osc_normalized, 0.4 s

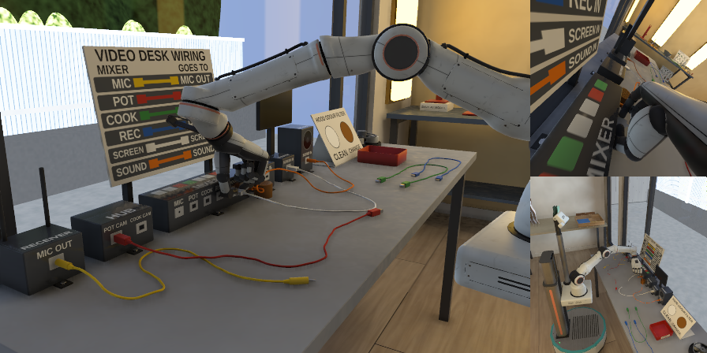R 727 210 31, 7 -7 -99, 6 -99 8, 2, tips 21 54 153, 25 91 156, 9 64 89, -14 60 80, -31 59 72. Base. Camera -90 999 372, 65 -72 -25, -74 -67 0

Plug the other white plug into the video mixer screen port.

[0.017, 0.007, -0.013, 0.033, -0.145, 0.005, 1.00, 0.000, 0.000, 0.000, 0.000, 0.000, 0.000, 0.000, 0.000, 0.000, 0.000, 0.000, 0.000, 0.000, 0.000, 0.000, 0.000, 0.000, 0.000]
